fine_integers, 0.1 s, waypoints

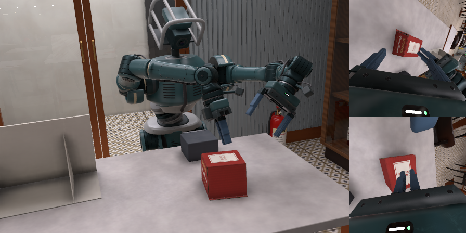R 646 -10 157, 44 13 -89, 90 -2 44, 12. L 652 114 198, 17 -66 -73, -10 -75 66, 110. Base. Camera 1556 -385 571, -92 22 -32, 25 97 -6
64639,-1004,15674,20123,20210,5984,1198,65197,11361,19840,24039,-404,2531,11000,0,0,0

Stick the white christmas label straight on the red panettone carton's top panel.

62849,-5418,20435,20096,20201,5919,5648,65213,11314,19882,24066,-360,2553,11000,20,-4,0
